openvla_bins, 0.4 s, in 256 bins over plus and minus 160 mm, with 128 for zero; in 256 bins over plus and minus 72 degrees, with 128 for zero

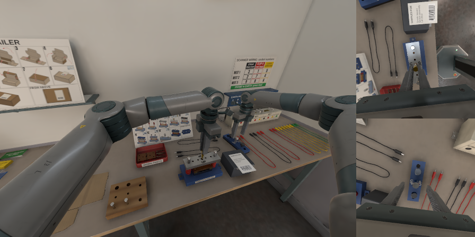R 394 104 785, 0 86 50, 91 -21 35, 76. L 122 149 564, 0 86 51, 29 48 -83, 15. Base. Camera 1377, 0 -86 -50

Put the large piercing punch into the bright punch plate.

128 128 128 128 128 128 151 129 135 132 128 128 128 0 128 128 128
